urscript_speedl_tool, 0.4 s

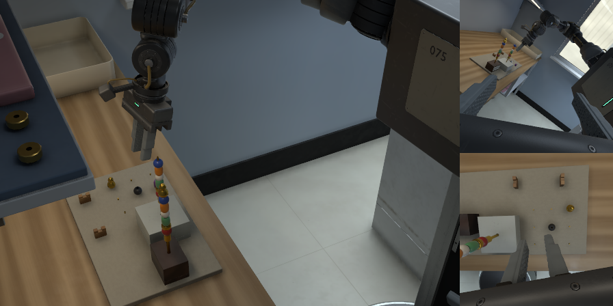R -180 818 997, -19 97 -15, -60 1 80, 24. L 323 637 539, -63 12 76, 70 -34 63, 110. Camera 972, 0 64 77, 100 0 0

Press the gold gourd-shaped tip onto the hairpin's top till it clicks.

speedl(in_tool([0.040, 0.149, 0.147, -0.04, -0.37, 0.26]), a=5) # right
rq_move(199) # right
speedl(in_tool([0.000, 0.000, 0.000, 0.00, 0.00, 0.00]), a=5) # left
rq_move(0) # left
